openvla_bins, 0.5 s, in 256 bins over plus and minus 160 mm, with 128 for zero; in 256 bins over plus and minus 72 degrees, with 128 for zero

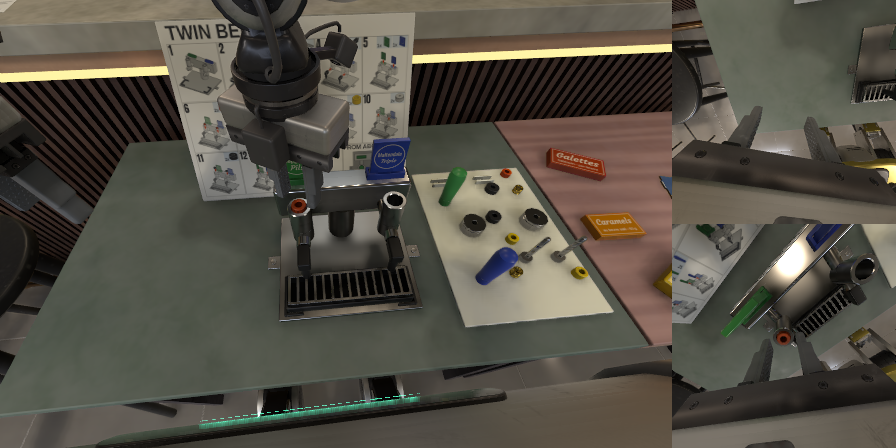R -47 -41 334, 0 57 82, 91 34 -24, 33. L -302 -22 281, 0 57 82, 97 20 -14, 59. Base. Head -6 55. Camera 428, 0 -57 -82

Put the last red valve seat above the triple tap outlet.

176 78 97 128 128 128 76 128 128 128 128 128 128 138 128 128 128 128 128
